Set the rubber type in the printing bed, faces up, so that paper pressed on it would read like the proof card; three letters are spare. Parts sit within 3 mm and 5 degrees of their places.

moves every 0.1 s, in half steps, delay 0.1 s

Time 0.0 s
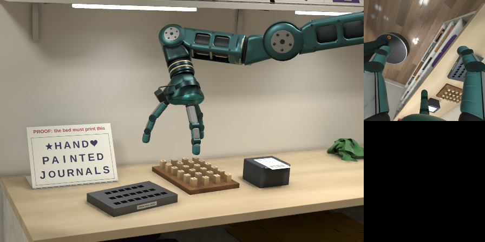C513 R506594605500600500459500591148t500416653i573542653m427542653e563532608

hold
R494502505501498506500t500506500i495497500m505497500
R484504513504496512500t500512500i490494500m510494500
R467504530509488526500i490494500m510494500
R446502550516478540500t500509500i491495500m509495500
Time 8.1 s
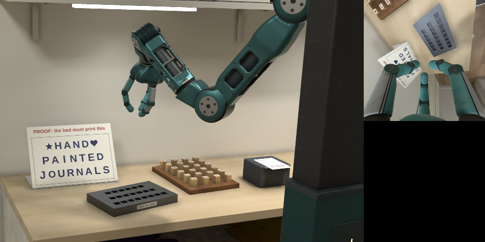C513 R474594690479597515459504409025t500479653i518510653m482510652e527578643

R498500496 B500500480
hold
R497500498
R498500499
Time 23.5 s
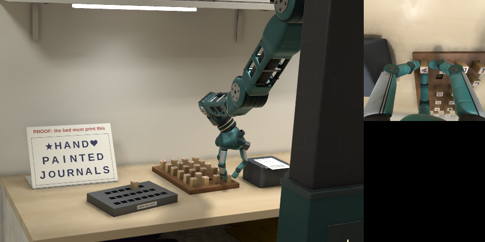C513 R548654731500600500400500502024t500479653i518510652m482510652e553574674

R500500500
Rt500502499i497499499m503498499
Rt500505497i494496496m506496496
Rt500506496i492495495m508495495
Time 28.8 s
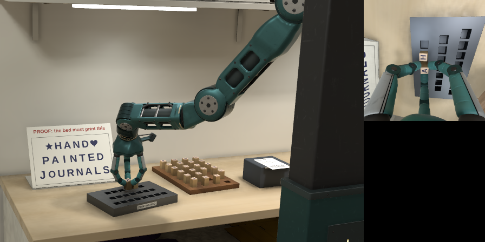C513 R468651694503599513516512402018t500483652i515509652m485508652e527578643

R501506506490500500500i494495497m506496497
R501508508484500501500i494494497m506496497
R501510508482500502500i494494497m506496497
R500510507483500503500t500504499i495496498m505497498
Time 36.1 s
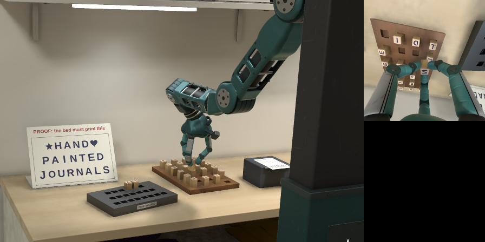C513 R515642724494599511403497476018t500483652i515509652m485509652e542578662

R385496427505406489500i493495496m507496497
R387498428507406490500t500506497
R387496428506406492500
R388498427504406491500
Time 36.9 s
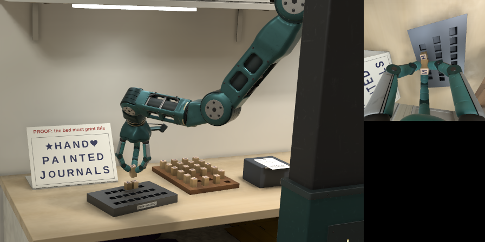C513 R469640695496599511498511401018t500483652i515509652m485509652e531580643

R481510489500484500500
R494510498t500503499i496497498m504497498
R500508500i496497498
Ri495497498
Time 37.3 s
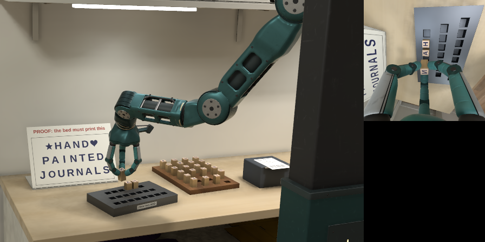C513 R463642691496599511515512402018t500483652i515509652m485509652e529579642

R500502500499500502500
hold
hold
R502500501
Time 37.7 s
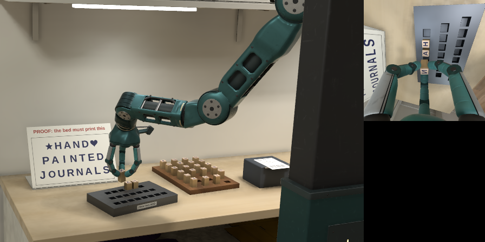C513 R463643691495599511515511402018t500483652i515509652m485509652e529579642

hold
hold
hold
R500506500502502501500
R500514500
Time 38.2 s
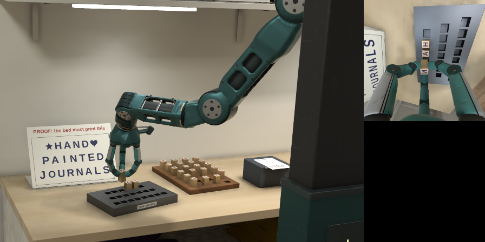C513 R463643691495599511515511402018t500483652i515509652m485509652e529579642

R501522498500500503500
R500524500
R502522501
R500516500
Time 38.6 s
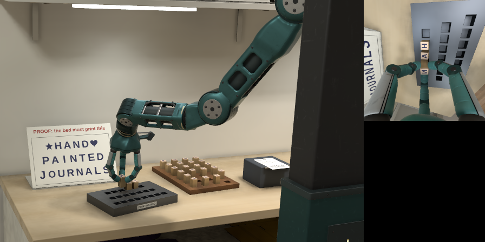C513 R464648691493599511514512402018t500483652i515509652m485509652e529580642

R500512497t500504498i496496498m504497498
R499508494i496496498m504497498
R499504494i496496497m504497498
R501504496i496496497m504497498
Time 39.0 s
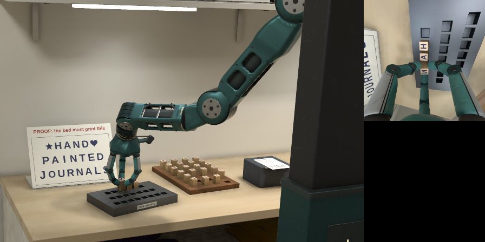C513 R463650691493599511514512402018t500483652i515509652m485509652e529579642

R501506498497500500500i496496497m504497498
R500506503494500501500i496496498m504497498
R502504504494500501500i496496498m504497498
Ri496496498m504497498
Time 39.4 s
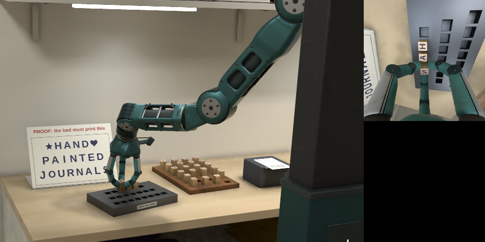C513 R463651690493599509514510401018t500483652i515509652m485509652e529579642

R500500500i496496498m504497498
Ri496496498m504497498
R500500500498500499500i496496498m504497498
R500504503492500501500i496496498
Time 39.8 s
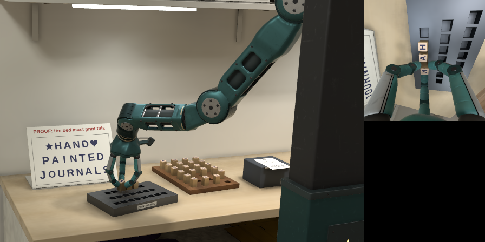C513 R463651690493599508514509401018t500483652i515509652m485509652e529579642

R501508508484500501500i496496498
R500512510482500502500i496496498
R500512507483500503500t500503499i497497499m503498499
R502506504489500502500t500501500i499499500m501499500
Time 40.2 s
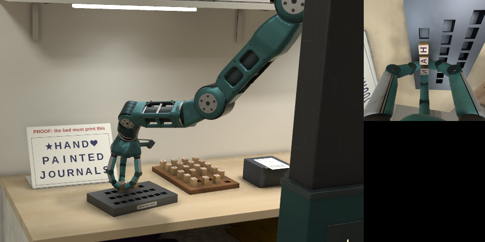C513 R463653691492600497514499401018t500483652i515509652m485509652e527577646

R502502501t500499500i501500500m499500500
Rt500499500i501501500m499501500
Rt500498500i502501500m498501500
Rt500497500i502501500m498501500
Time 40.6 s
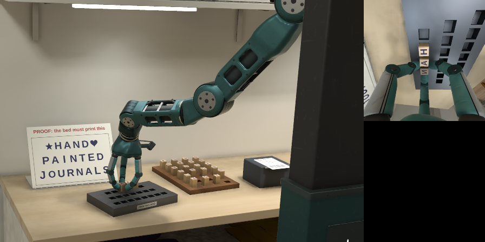C513 R464654692491599494514496401021t500481652i516509652m484509652e527576648

Rm498501500
Rt500498500i502501500m498501500
hold
Rt500499500
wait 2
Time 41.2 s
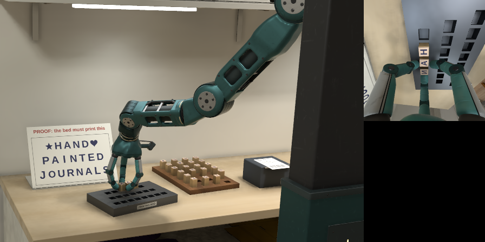C513 R464654692491599494514496401027t500478652i519511652m481511652e527576648

R500492500
R500484500m499500500
R500474500
R504466501501502498500
R526468511500514497500
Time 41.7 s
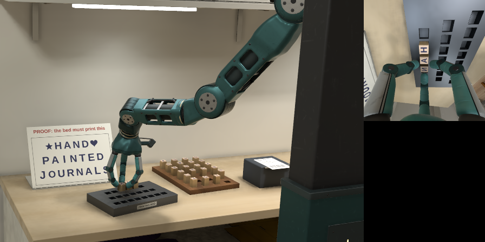C513 R464652692491599494514496401028t500478652i519511652m481511652e528577647

R553480525498530496500
R583490538499544494500
R602492547499554494500t500501500i499499500m502499500
R614494550497560493500t500503499i496498498m504498498
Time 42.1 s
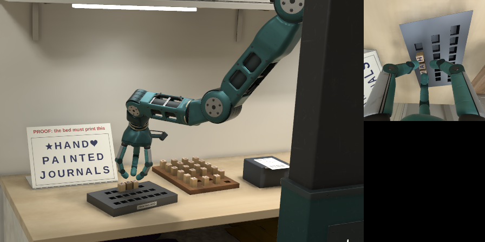C513 R474646696493600496494495400028t500478652i519511652m480511652e533580647

R617496552499562492500t500501500i499499500m501499500
R617496552500562490500t500502499i497498499m503498499
R615496551501562491500t500500501i501501501m499501501
R615498551500562493500
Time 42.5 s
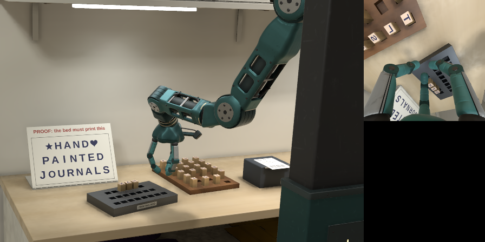C513 R499645707496600497451496413024t500480652i517510652m483510652e542583650

R609498549502558494500
R594498544502550494500
R576500534502540494500
R547504520501526496500
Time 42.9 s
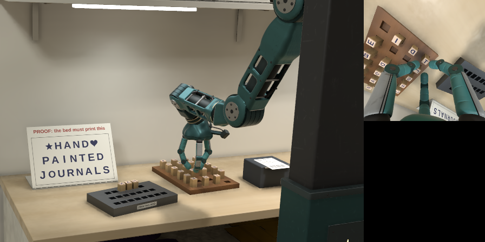C513 R522644718499600499420499441025t500480653i518510652m482510652e548584655

R523510509501514498500
R508510503
R502508501
hold
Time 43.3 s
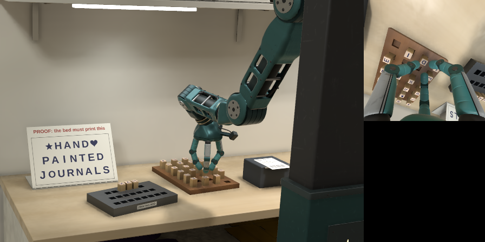C513 R528646721500600500412500452025t500480653i518510652m482510652e550583658

R500502500
R500502500
hold
hold
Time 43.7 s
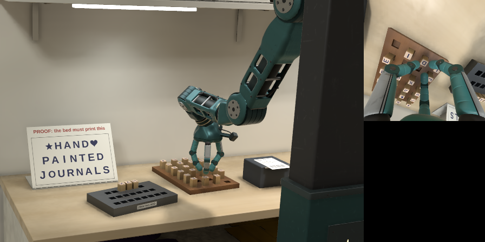C513 R528647721500600500413500451025t500480653i518510652m482510652e550583658

hold
R498508499
R498518499
R500524500
R500526500
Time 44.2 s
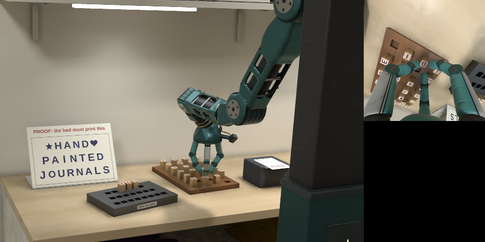C513 R528648721500600500413500451025t500480653i518510652m482510652e550583658

R500524500
R499518502
R499510502
R500506500
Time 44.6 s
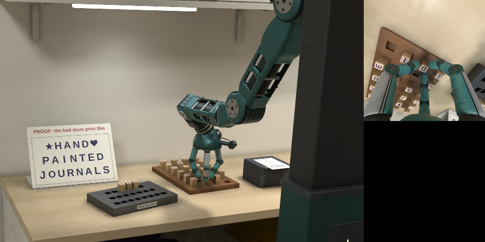C513 R528653721500600500413500451025t500480653i518510652m482510652e549582659

hold
hold
Rt500504500i498499500m502499500
Rt500505500i496498500m504498500
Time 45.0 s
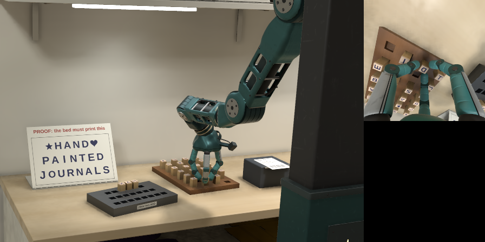C513 R528654721500600500413500451025t500480653i518510652m482510652e549582659

R500498500
Rt500502499i498499499m502499499
Rt500505497i494497497m506497497
Rt500507496i492495495m508495495
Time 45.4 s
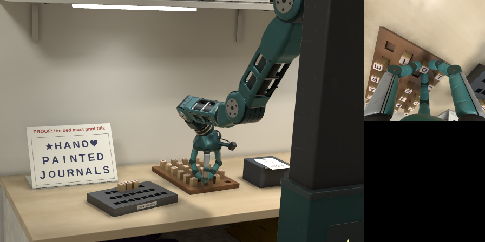C513 R528654721500600500413500451019t500483653i516509653m484509653e549582659

hold
hold
Rt500505498m507496497
Ri493496497
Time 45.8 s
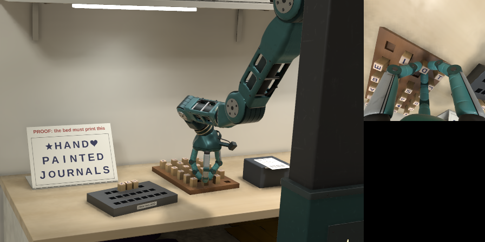C513 R528654721500600500413500451017t500485652i515509652m485509652e549582659

hold
hold
R500492500
R500484500
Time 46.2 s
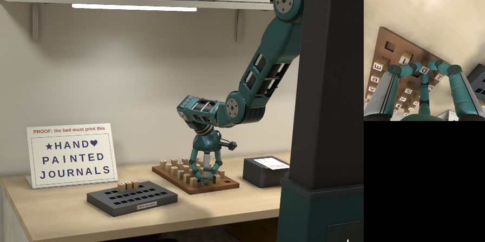C513 R528654721500600500413500451017t500485652i515509652m485509652e549582659

R500470500
R498458499
R490450498500510500500
R475452494502524501500
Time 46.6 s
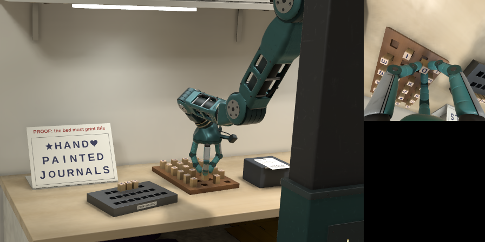C513 R528647721500600500412500452017t500485652i515509652m485509652e550583658

R441466498510548507500
R410486500517570514500
R388498503517584524500
R382502501515590530500
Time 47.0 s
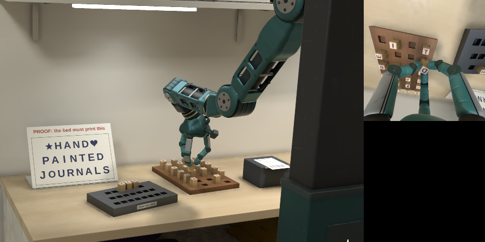C513 R516641720496600508402497482017t500485652i515509652m485509652e543579661

R394500492510594531500
R408498478501596530500
R423496463494598525500
R434494454489598519500
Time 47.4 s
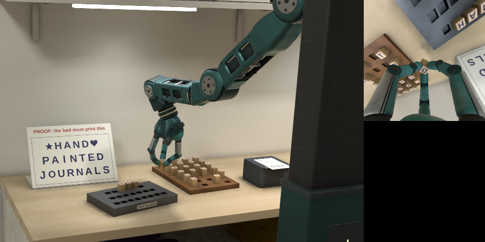C513 R491641717486596524420475554017t500485652i515509652m485509652e531569667

R444492441484600513500
R451490434481600509500
R452490430483598507500
R448490427487600505500
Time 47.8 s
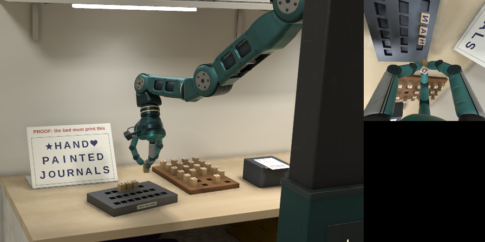C513 R480639705495598521479478595017t500485652i515509652m485509652e527566666

R438492435493600507500
R431496445499598512500
R432498457504590515500
R440498468506576516500
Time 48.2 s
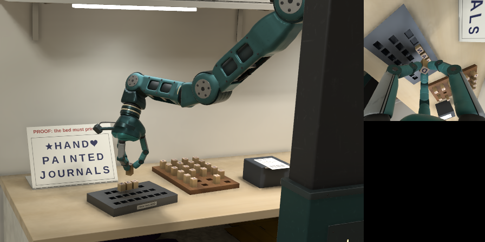C513 R467638691504598517548483586017t500485652i515509652m485509652e526570659

R454500478505556513500
R470500487506536509500
R487500494504516505500
hold
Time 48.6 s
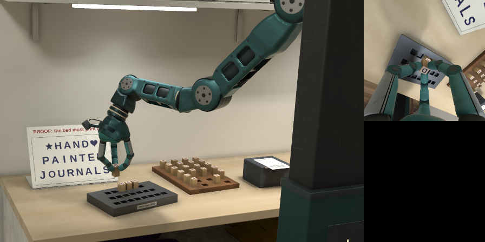C513 R458637687504598519577484562017t500485652i515509652m485509652e525573652

hold
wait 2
R500500503
hold
R500500503500502500500
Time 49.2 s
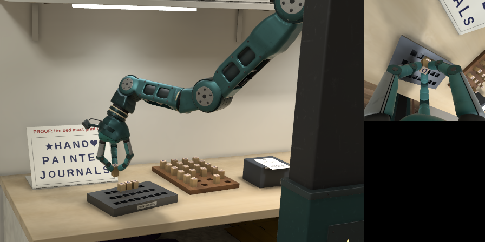C513 R458637687503598520577485562017t500485652i515509652m485509652e526574652

hold
R500500500
Rt500504498i492497496m508496496
hold
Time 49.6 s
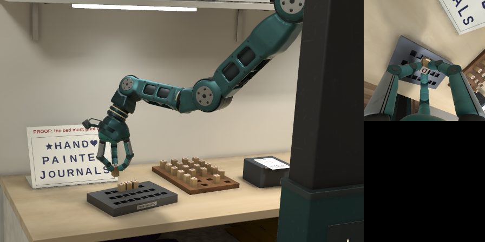C513 R458637687504598520577485561017t500485652i515509652m485509652e526573652

R500498500
Re500510500
Re501518498
Re501522498
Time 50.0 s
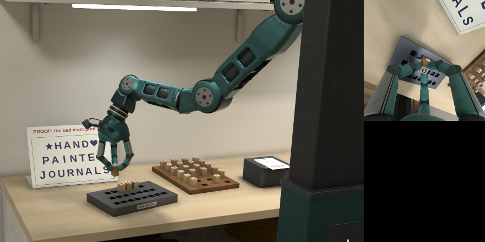C513 R458637687504598520577485561017t500484652i515509652m485509652e526574652

R500498500e500522500
Re500526500
Re500530500
Re499532502
